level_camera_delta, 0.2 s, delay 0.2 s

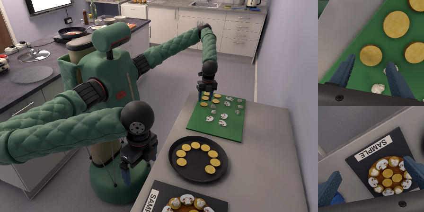R -54 552 430, 0 100 0, 61 0 79, 110. L 286 720 1082, 0 100 0, 99 0 11, 55. Camera 775, 0 58 81, 100 -1 0

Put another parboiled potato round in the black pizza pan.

R500500500 L500524500
